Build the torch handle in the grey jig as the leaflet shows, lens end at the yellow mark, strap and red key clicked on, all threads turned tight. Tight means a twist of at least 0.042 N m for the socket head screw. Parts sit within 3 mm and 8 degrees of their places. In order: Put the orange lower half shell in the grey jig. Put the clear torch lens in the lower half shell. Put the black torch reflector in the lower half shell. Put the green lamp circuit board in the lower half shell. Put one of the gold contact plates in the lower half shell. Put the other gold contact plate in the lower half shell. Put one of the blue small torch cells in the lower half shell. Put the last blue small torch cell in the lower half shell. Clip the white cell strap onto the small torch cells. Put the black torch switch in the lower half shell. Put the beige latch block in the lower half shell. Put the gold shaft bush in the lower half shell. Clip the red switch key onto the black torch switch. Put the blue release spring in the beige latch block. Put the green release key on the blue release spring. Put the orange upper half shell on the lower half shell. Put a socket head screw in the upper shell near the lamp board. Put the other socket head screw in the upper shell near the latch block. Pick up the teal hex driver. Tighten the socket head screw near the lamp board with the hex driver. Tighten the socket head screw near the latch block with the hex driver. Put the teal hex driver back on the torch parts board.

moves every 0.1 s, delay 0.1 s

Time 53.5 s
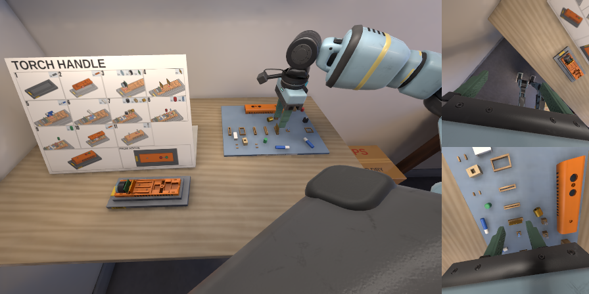C548 R549588359500600500496500600044e613536316 L395537253500600501582499557110e379511183 E466548

hold
R500500499
hold
hold
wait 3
R500507500
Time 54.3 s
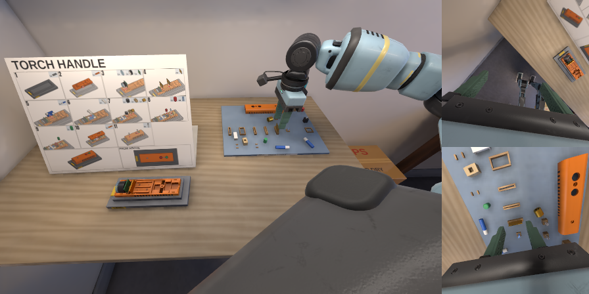C548 R549589359500600501497499600044e613536316 L395537253500600501582499557110e379511183 E466548

R500513501
R500513501
R499509500
R500505500
R500502500
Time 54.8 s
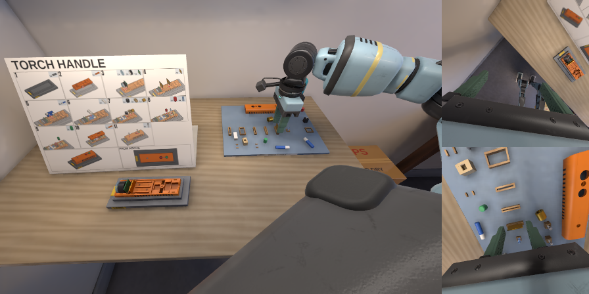C548 R549594359500600500497500600044e613537316 L395537253500600501582499557110e379511183 E466548

hold
R500500500500500500478
hold
hold
hold
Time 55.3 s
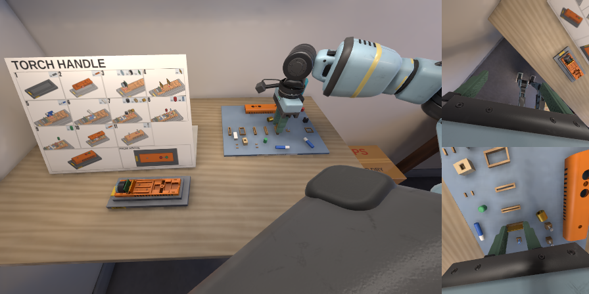C548 R549594359500600500497500600031e613538316 L395537253500600501582499557110e379511183 E466548

hold
hold
R500491500
R498483499
R490480494
R478481486
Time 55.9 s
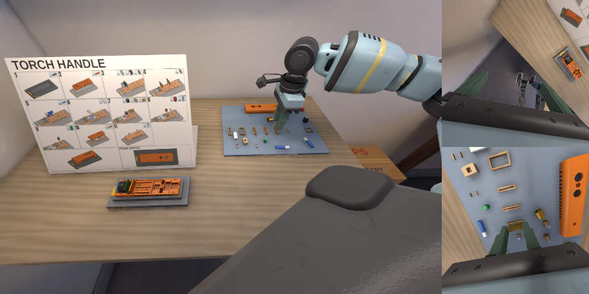C548 R548589359500600501497499600031e613537316 L395537253500600501582499557110e379511183 E466548

R462485476
R449489468e472491519
R443493464e464488522
R441495463
R440496462
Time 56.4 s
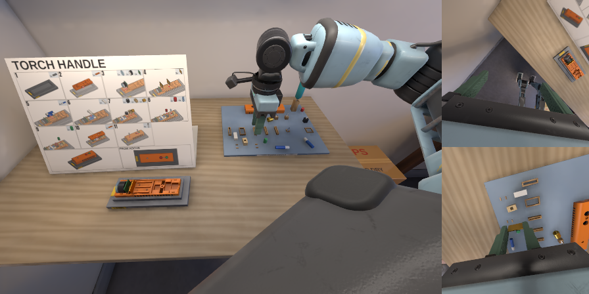C548 R523583343500600501497499600031e601532324 L395537253500600501582499557110e379510183 E466548

R441496463
R440496463e442490515
R440496463e438488510
R440496463e436490505
R441496463e436494500
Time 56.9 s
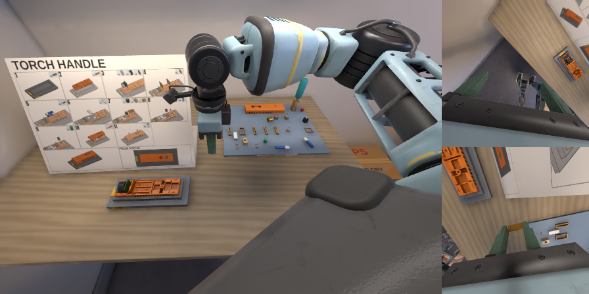C548 R490581322501600501497499600031e569528334 L395537253500600501582499557110e379511183 E466548

R442497464e438495495
R446499466e442497490
R453502471e450500488
R462506477500500501500e460503488
R476513485e475506492
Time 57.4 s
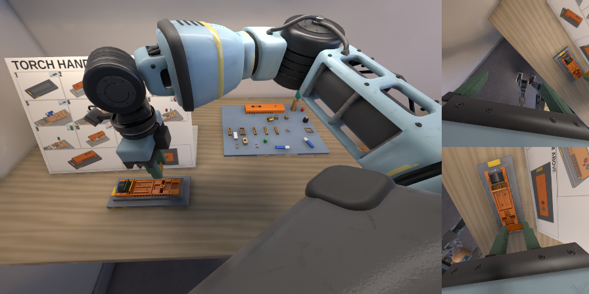C548 R461580304500600501497499600031e536525330 L395537253500600501582499557110e379510183 E466548

R487516492
R495514497
R499511500
hold
hold
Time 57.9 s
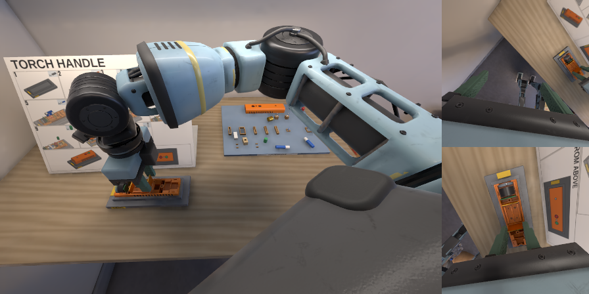C548 R456587301500600501497499600031e528529327 L395537253500600501582499557110e379510183 E466548

R500500500
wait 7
R500502500
R500503500
R500504500
R500505500
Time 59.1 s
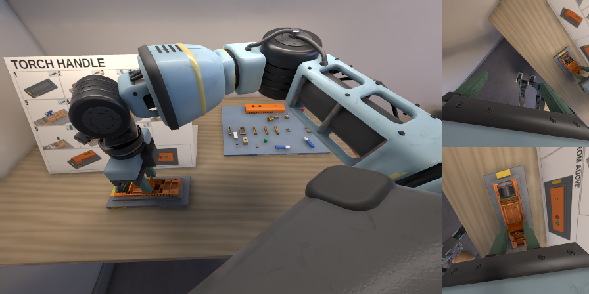C548 R456588301500600501497499600031e528529327 L395537253500600501582499557110e379510183 E466548

R500505500
R500500500
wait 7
R500499500
R501500500
R500502499
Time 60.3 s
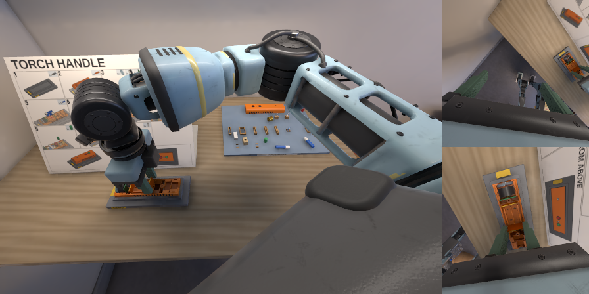C548 R456588301500600501497499600031e528530327 L395537253500600501582499557110e379510183 E466548

R500504499
R500500500
hold
hold
hold
hold
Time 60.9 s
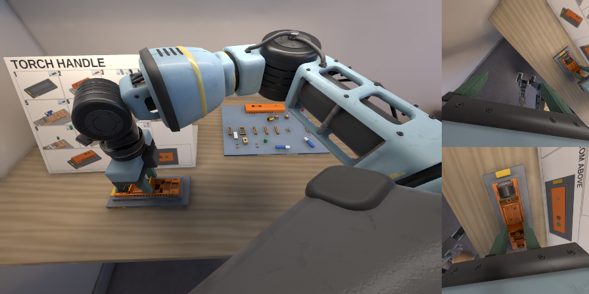C548 R456589301500600501497499600031e528530327 L395537253500600501582499557110e379510183 E466548

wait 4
R499501500
R499503500
R500505500
R500505500
R500504500
R500503499
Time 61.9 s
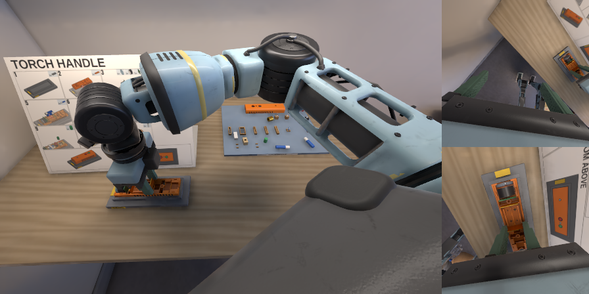C548 R456590301500600501497499600031e528531327 L395537253500600501582499557110e379510183 E466548

hold
R500501500
hold
hold
R500500500500500500510
R500500500500500500506
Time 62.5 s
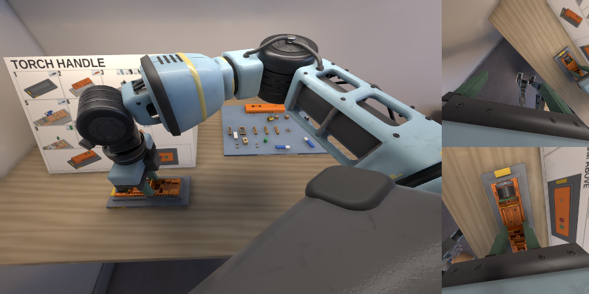C548 R456591300500600501497499600031e528532327 L395537253500600501582499557110e379510183 E466548

hold
hold
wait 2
R501492500
R503484501
R515483506
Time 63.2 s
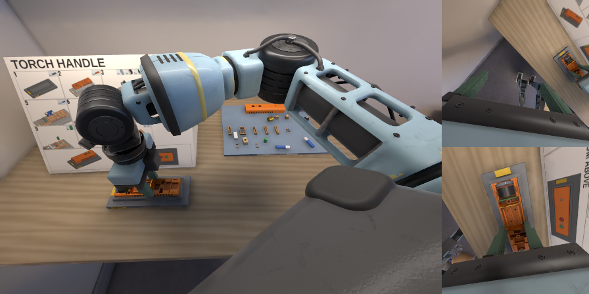C548 R456590300500600501497499600037e528531327 L395537253500600501582499557110e379510183 E466548

R530486512500501500500
R546490519e549493514
R557495523500501500485e560496513
R563500525e566501509
R565502526500501499500e571505504
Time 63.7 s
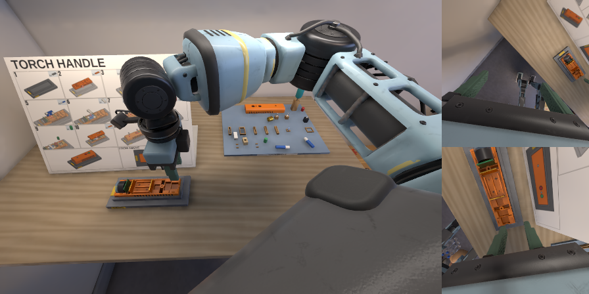C548 R475584308499600501498499600030e548528333 L395537253500600501582499557110e379510183 E466548

R565502527499502499500e571505497
R564502526
R565503526500501499500
R565503526500502499500
R565502526
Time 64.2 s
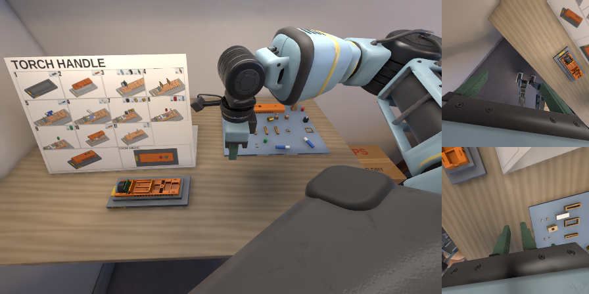C548 R511585323499600501500499600022e588531330 L395537253500600501582499557110e379510183 E466548

R562503525500501499500
R555505523
R546507519501501499500
R535510515
R524512510500501500500
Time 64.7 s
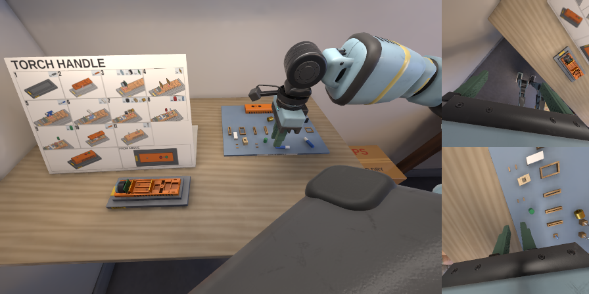C548 R543587336500600501503499600022e616537314 L395537253500600501582499557110e379510183 E466548

R513512506
R504510502
hold
hold
hold
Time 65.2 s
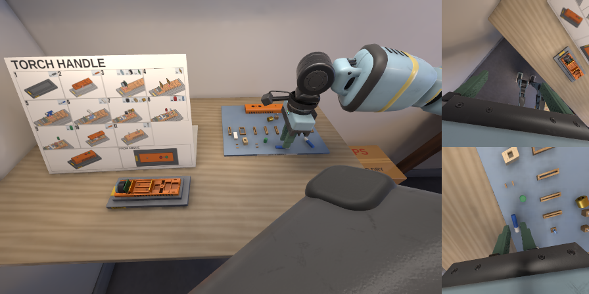C548 R549592338500600500504500600022e621538309 L395537253500600501582499557110e379510183 E466548

hold
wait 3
R500507500
R500513500
R500512500
R500509500
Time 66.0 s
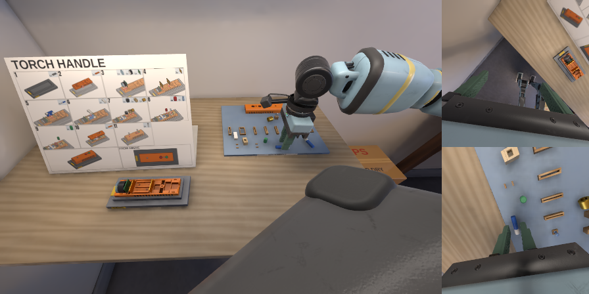C548 R549595338500600501504499600022e621539309 L395537253500600501582499557110e379510183 E466548

R500505500
hold
hold
R500500500500500500478
hold
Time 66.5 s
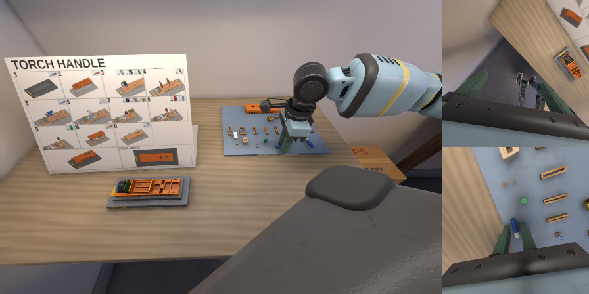C548 R549598338500600501504499600022e621539310 L395537253500600501582499557110e379510183 E466548

hold
hold
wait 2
R499491500
R496483498
R481480492500499500500
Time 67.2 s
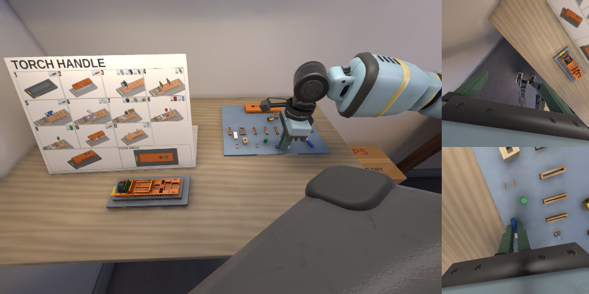C548 R549596338500600501504499600009e621539310 L395537253500600501582499557110e379510183 E466548

R463480486e475490524
R446484480500499499500e460486534
R436488475e445486538
R432492472500499500500e437488535
R431492472500498501500e432487529
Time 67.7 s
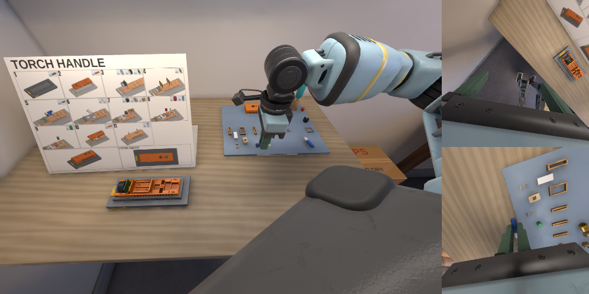C548 R527586329501600501502499600009e603533323 L395536253500600501582499557110e379510183 E466548

R430493472e426490523
R430493472499499501500e424490515
R430493472499499501500e424491507
R431493473500499501500e425491499
R432494473500498501500
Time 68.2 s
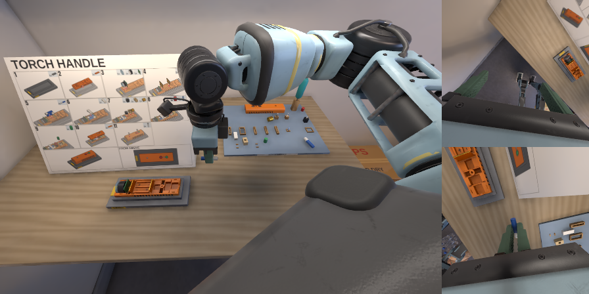C548 R488582314500600501500499600009e562527334 L395537253500600501582499557110e379510183 E466548

R434495474
R442499478500499501500
R451503482e454500483
R468510489
R482516494
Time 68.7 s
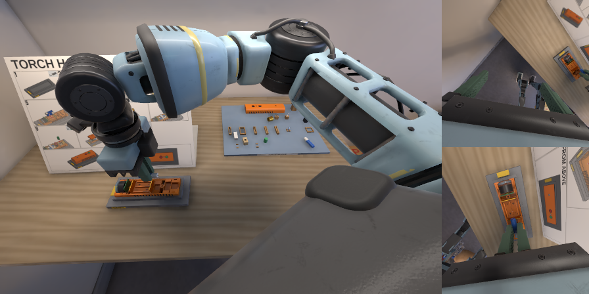C548 R455581300500600501498499600009e527526326 L395537253500600501582499557110e379510183 E466548

R492516498
R498512500500499501500
R500506501
hold
hold
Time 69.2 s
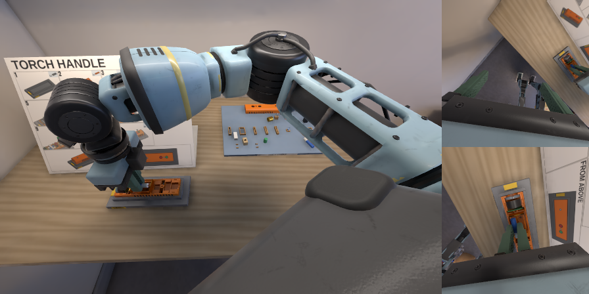C548 R450588299499600501497499600009e522530325 L395537253500600501582499557110e379510183 E466548

hold
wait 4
R500502500
R500504500
R500505500
R500506500
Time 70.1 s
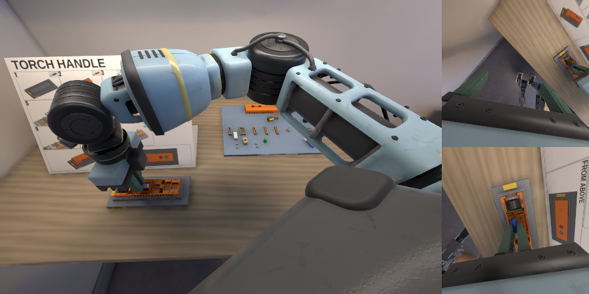C548 R450589299499600501497499600009e522530325 L395537253500600501582499557110e379510183 E466548

R500506500
R500505500
R500504500
hold
hold
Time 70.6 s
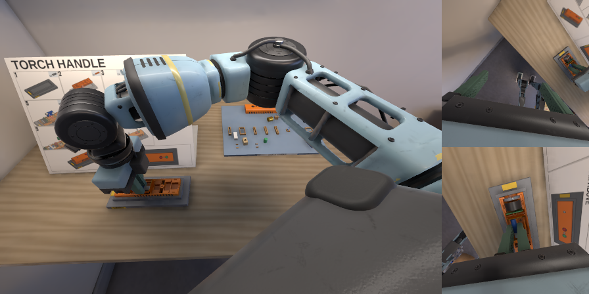C548 R450592299499600501497499600009e522532325 L395537253500600501582499557110e379510183 E466548

hold
R500500500500500500510
R500500500500500500506
hold
hold
hold
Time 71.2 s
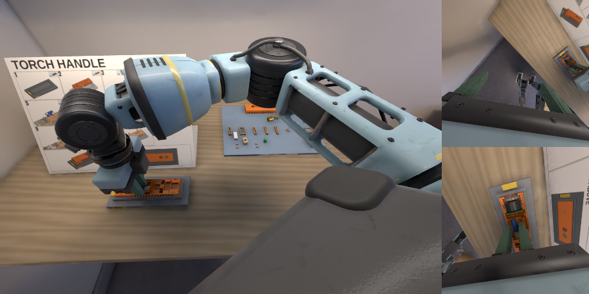C548 R450592299499600501497499600015e522532325 L395537253500600501582499557110e379510183 E466548

hold
R501491500
R504483501500501500500
R516482506500505500500
R532486511500510500500e530489512
R548491518500514500500e548491517
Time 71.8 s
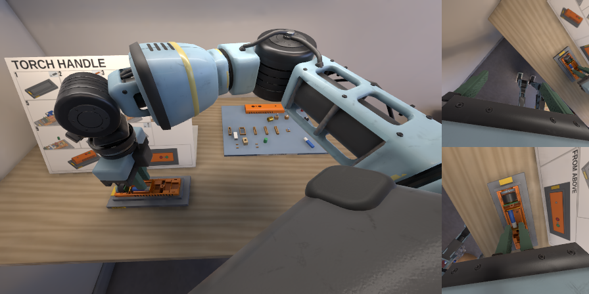C548 R455585301499600501502499600015e525529326 L395537253500600501582499557110e379510183 E466548

R559496522500517499507e558496517
R563500523499519499500e563498513
R564501523499519499500
R564501523500519500500
R564502524500519500500
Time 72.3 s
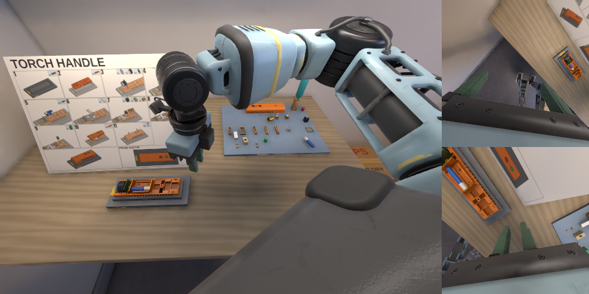C548 R487583312499600501535499594022e557527334 L395536253500600501582499557110e379510183 E466548

R564502524500519499500e570505490
R563502523500519499500e568505482
R563501523499519499500e566508476
R564502523499519499500e563512470
R564502524500519499500e559513466
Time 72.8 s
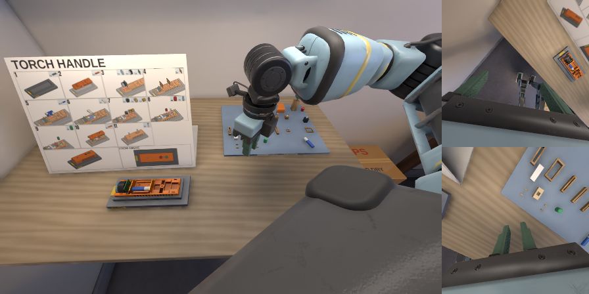C548 R523585325499600500566500575022e596531326 L395537253500600501582499557110e379511183 E466548

R563501523500518499500e552512463
R563501523500518499500
R561502523500518499500
R556505522501517499500
R548507518501514499500
